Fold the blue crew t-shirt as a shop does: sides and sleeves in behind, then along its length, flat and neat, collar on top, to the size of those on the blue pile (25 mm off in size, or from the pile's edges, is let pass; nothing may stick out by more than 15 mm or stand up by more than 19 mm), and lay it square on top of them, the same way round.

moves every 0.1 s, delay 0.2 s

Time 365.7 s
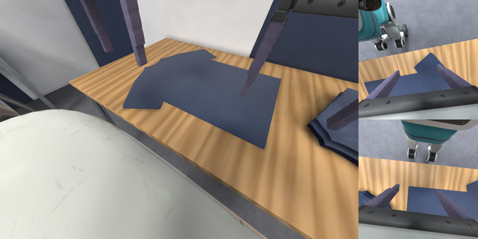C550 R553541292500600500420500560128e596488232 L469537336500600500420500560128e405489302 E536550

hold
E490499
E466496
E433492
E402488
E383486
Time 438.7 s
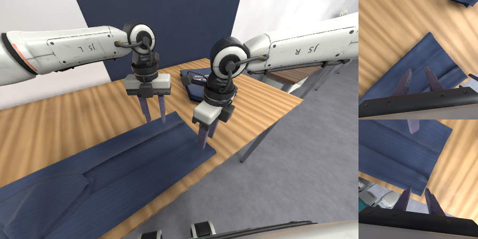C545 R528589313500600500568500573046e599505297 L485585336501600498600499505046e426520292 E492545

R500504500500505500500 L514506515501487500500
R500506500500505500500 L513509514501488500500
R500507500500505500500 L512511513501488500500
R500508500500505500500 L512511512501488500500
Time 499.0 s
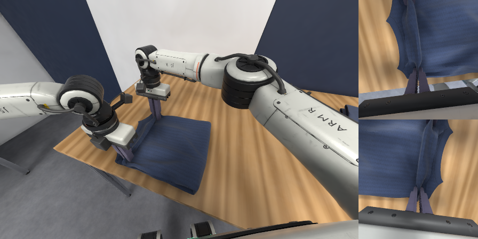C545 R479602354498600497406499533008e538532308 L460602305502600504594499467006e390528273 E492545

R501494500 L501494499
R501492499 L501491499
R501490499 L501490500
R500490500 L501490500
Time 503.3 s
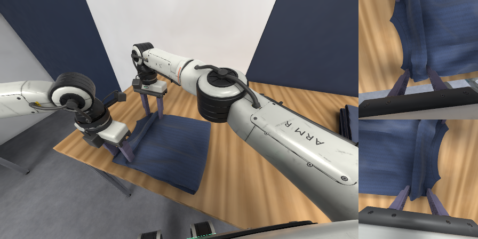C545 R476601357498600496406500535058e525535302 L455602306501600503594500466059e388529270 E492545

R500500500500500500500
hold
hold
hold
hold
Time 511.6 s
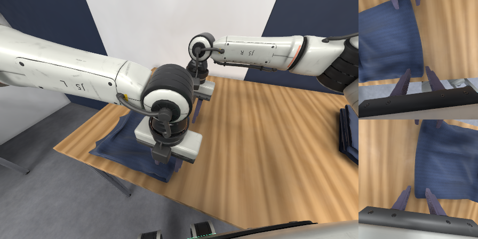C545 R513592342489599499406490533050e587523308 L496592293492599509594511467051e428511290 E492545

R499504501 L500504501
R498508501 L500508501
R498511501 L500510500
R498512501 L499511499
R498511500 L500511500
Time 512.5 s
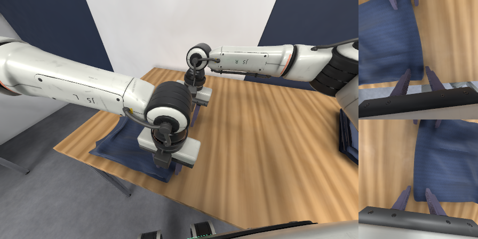C545 R512598343489599499406490534050e586526309 L496599293492599508594511467051e429515292 E492545

R500510500 L500510500
R500509500 L500506500
R500508500 L500504500
R500504500499500500500
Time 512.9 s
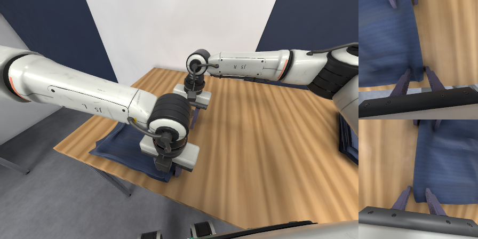C545 R512602343489599499406490533050e586528310 L496603294492599509594511466051e430516292 E492545

L500502500
hold
hold
L500502501
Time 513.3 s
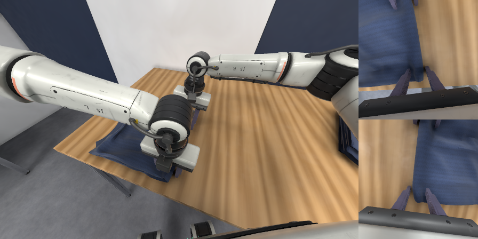C545 R512603343488599499406489534050e587529310 L496603294491599509593511466051e430516293 E492545

R500503500
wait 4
R500503500500499499497 L500501500500500499497
hold
hold
R501503500499500500497
L500502500499500499497
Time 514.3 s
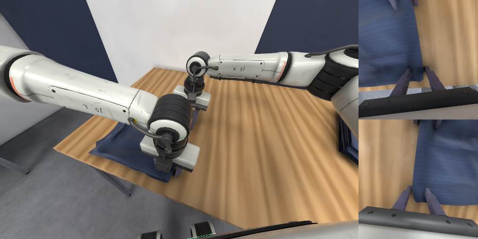C545 R512603343488599499406489533047e586528310 L496603294491599509594511466051e430516292 E492545

R501504499499500499497 L500502500
L500501500500500499497
R502504499499500499497
L501502500499500499497
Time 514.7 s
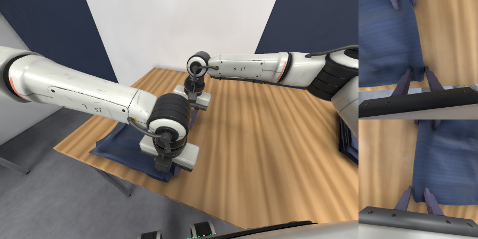C545 R512603343488599499406489533042e587529310 L496603294492599509594511466043e429516292 E492545

R502504499499500499497
L501502500500500500497
R502504500499500499497
L501501500500500499497
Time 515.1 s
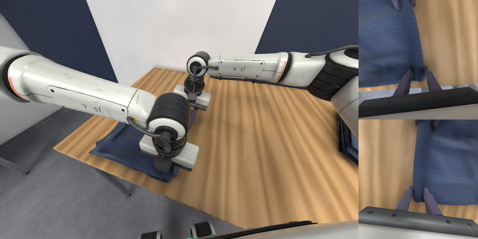C545 R512603343487599499406488533037e587529310 L496603294492599509594511466038e430516292 E492545

R502504499500500498497
L501502500499500499497
R502504499499500499497
L501502500500499499497
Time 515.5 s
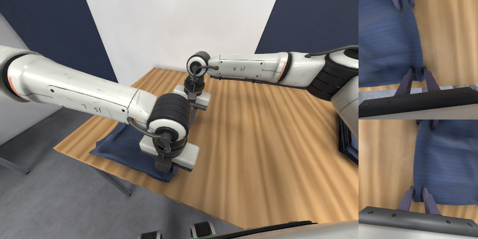C545 R512603343488599499406489533033e587528310 L496603294491599509593511466034e429516292 E492545

R502504500499500499497
L501501499499500499497
R502504499499500499497
L500502500500500500497
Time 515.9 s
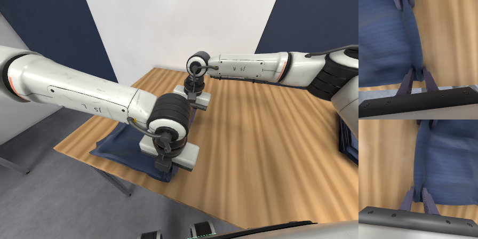C545 R512603343488599499406489533028e587529310 L496603294492599509594511467030e429516292 E492545

R502503499499500499497
L500502500500500499497
R502504500500500499497
L500502500499500500497
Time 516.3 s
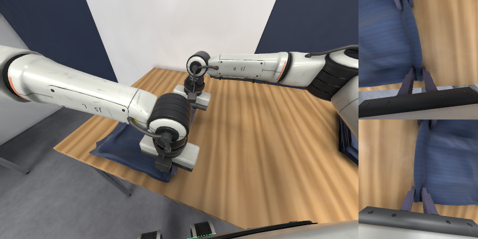C545 R512602343488599499406489533025e587529310 L496602294492599509594511467026e429516292 E492545

R502503500499500499497
L500502500500500500497
R501504500499500499497 L500502500
L500502500500500499497
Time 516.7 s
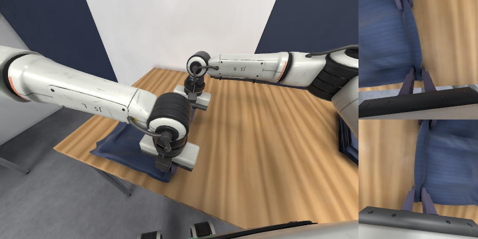C545 R512602343488599499406489533021e587529310 L496602294492599509594511467022e429516292 E492545

R501503500
L500502500499500500500
hold
L500503500500500500497
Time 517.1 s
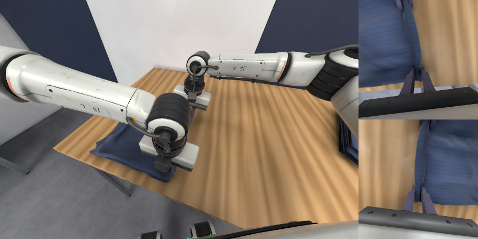C545 R512602343488599498406489533020e586529310 L496602294492599509594510467021e429516292 E492545

hold
L499502500
hold
hold
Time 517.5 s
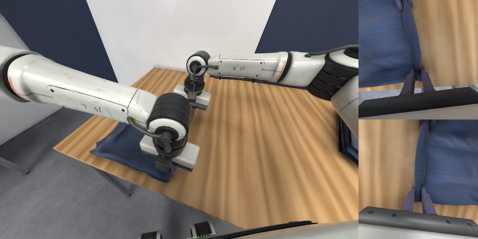C545 R512602343488599498406489533020e586529310 L496602294492599509594511467019e429516292 E492545

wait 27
R500504500500500499494 L500502500499500500494
R500503500
R501503500 L499502500500500500494
R501503500500500500494 L499502500500500500494
hold
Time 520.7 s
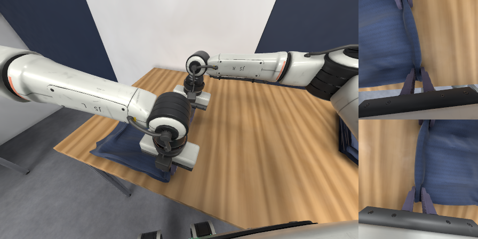C545 R512602343489599499406490533016e586528310 L497602294492599509594510466015e429516292 E492545

R500503500499500500495 L499503500499500500496
hold
R500504500500500499496
hold
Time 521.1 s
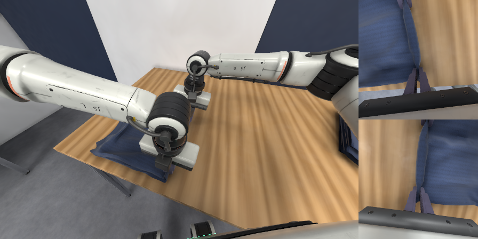C545 R512602343488599499406489533012e587528310 L496602294492599509594510467009e429516292 E492545

L499502499500500500497
R500504499499500500500
R500504499499500500496 L500503499
R500504500499500500504
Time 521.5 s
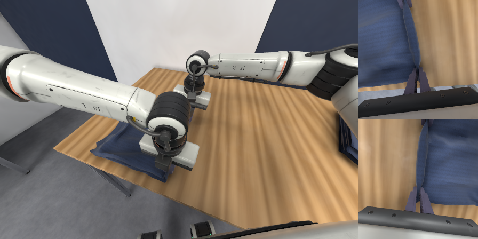C545 R512602343489599499406490533011e586528310 L496602294492599509594510467008e429516292 E492545

hold
R500505500500500500504
hold
R500502500 L500501499
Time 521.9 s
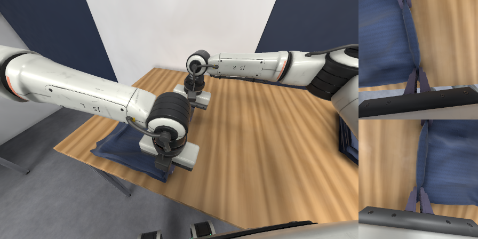C545 R512602343488599499406489533010e586528310 L496602294492599509594510467008e429516292 E492545

R500497500e499494501 L500496499e500494500
R500490500e499486501 L500488499e500486501
R500481500500500500504e499480501 L500480500e500480500
R500475500500500500500e500478500 L500474500e499477499
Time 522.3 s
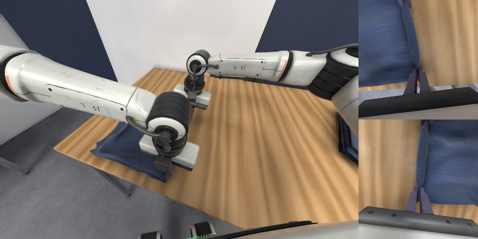C545 R512602343488599499406489533009e586527310 L496602294492599509594510467008e429515292 E492545

R500475500e500478500 L500475500e499478499
R500478500e500479500 L500479500e500480500
R500480500e500480500 L500480500e500480500
R500481500e500480500 L500481500e500480500
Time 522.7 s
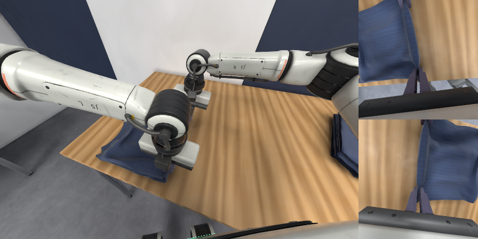C545 R512601343488599499406490533009e586527310 L496601294492599509594510467008e429515292 E492545

R500481500e500481500 L500481500e500481500
R500482500e500482500 L500482500e500482500
R500482500e500482500 L500483500e500482500
R500484500e500483500 L500484500e501483501
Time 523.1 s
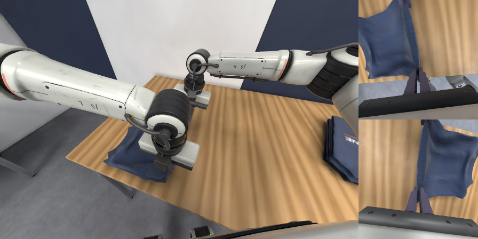C545 R512601343488599498406490533009e586527310 L496601294492599509594510467008e429515292 E492545

R500489500e500485501 L500489500e501486502
Le501493501
hold
hold
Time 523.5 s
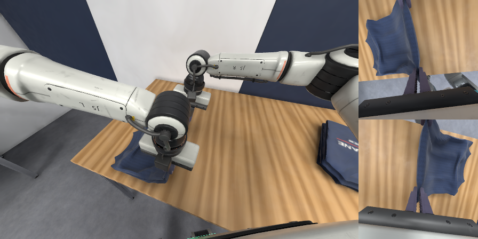C545 R512603343488599498406490533009e586529310 L496603294492599509594510467008e429517292 E492545

hold
hold
hold
hold
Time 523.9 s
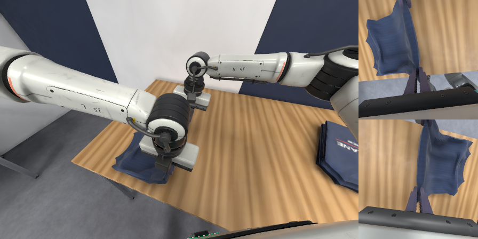C545 R512603343488599498406490533009e586529310 L496603294492599509594510467008e429516292 E492545

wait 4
R499495501500498500500 L498496500500498501500
R497491502500497500500 L496492501500496501500
R495488502501498501500 L495489502500497501500
R494487503 L495487503
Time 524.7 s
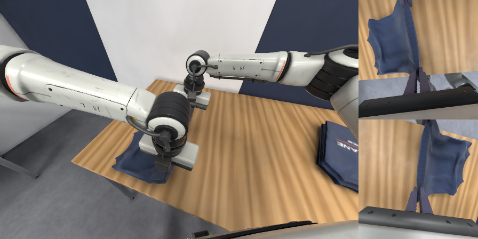C545 R511601343488599498406490531009e585528310 L495601294491599509595511469008e429515292 E492545

R495485503500500501500 L494485503500500502500
R494484503500500502500 L493484504
R493482504501500502500 L493482504500501502500
R492480504501500502500 L492481504501501502500
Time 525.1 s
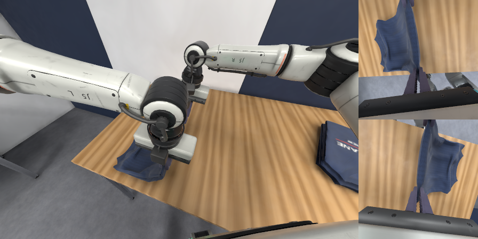C545 R509595345486599499406487531009e584526310 L493595295489599509595513470008e426512290 E492545

R492479504501500502500 L491479504501500503500
R492477505501500502500 L491478504500500503500
R492476505501501503500 L491476505500501503500
R491475505501501503500 L490475506501501503500
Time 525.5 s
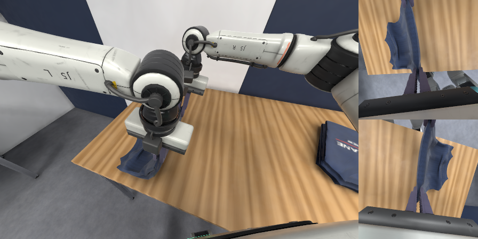C545 R505585347484599500406484530009e582522310 L489585297486599510594516469008e424508288 E492545

R491473505501501503500 L489473506501501503500
R491472505501501503500 L489472505501501504500
R490469506502501504500 L488470506502501504500
R489467506502501504500e492485497 L487467507502501505500
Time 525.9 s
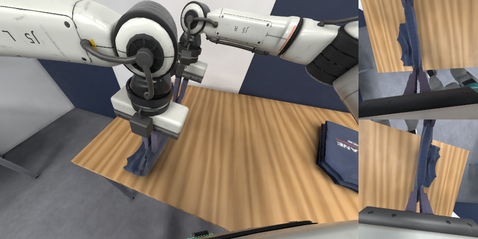C545 R502575349480598501407480532009e580519309 L485575300483598511593520468008e422504285 E492545

R489466506502502505504e492484496 L486466507501502505500e499480487
R489465506502503505500 L485465507501502505500e499474481
R491466506502503505500 L486466507502503505500e500474480
R494468505502504505500 L488468506502504505500e502475480
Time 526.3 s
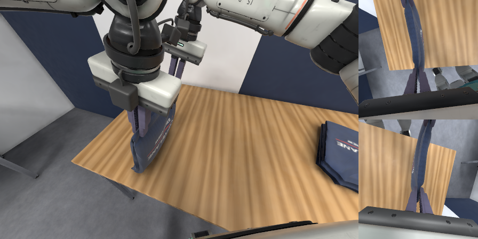C545 R497558352472596505410472534008e576512308 L478558303476596514590528466008e421494278 E492545

R498474503502504505500 L490474506502504505500e504477480
R501478501502505504500 L493479505502505505500e505481482
R506483499501507503500 L495483505502507504500e502488488
R509485498501509503500 L494485505502509503500e499490488
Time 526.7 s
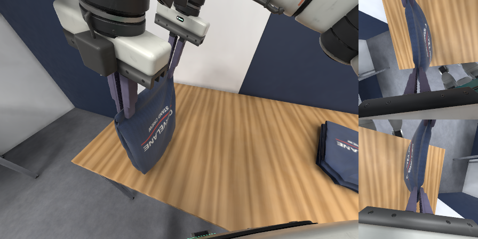C545 R495546353467594510414465539008e576507306 L474546306470594519585535461008e422484270 E492545

R512487497502511503500 L493487506501511503500e497490486
R514488495502513503500 L494488507501513503500e494494490
R515489493501515503500 L494489509502515503500e490500494
R515491492501516502500 L493491509502516503500e487503496
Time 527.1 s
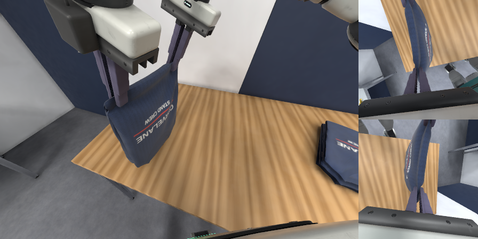C545 R500540351465592518424461551008e584505303 L471540308470592526576539449008e421480265 E492545

R515493491501515501500 L493492509502515502500e486504497
R514494490501514501500 L495494509501514501500e486505498
R512496490500514501500 L496497508500514501500e487506498
R511497490499513500500 L496498507500513500500
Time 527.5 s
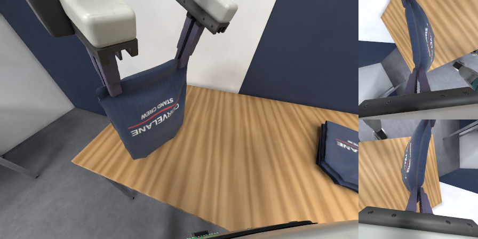C545 R507537347468590528439458567008e592501298 L468537313475590535561542433008e415482263 E492545

R510498489500512500500 L497498506500512500500
R509499488500512500500 L497498505500512500500
R509499488500511500500 L498498504500511500500
R509498488500511500500 L498498504500511500500
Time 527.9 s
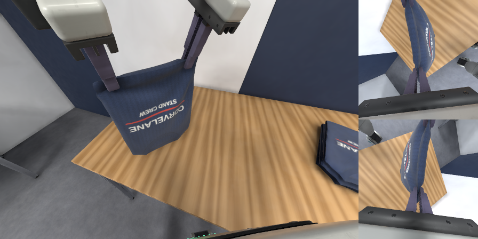C545 R511536342473590534453457577008e596499294 L467536315482591539547542423008e409485263 E492545

R508498487500510500500 L499499504500511500500
R506499486499510499500 L499499503500510500500
R506499487499510499500 L500499502500509500500
R505500487500509500500 L500499502500509500500
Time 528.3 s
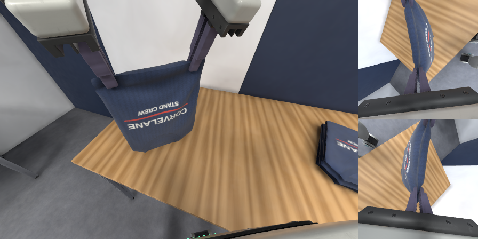C545 R515535337479590537466458584008e598496292 L466535317489591541534542416008e405488262 E492545

R505500488500508500500 L500500502500508501500
R505500488500507500500 L500500501500507501500
R504499489500507500500 L501499501500507500500
R504499490500507500500 L501499501500507500500
